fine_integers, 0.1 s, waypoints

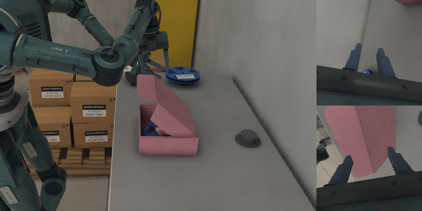R 505 24 283, 18 -3 -98, 98 -3 18, 72. L 554 281 156, 91 -21 -37, -37 1 -93, 32. Base. Camera 400 -1088 743, 10 87 -48, 100 -8 5
50499,2386,28291,21528,20790,1662,7202,55403,28069,15564,-14090,16335,-11839,3200,0,0,0

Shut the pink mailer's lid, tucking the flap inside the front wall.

50589,2303,24601,21472,20832,1767,7202,55525,28009,15647,-14057,16483,-11806,3200,-47,-57,-1
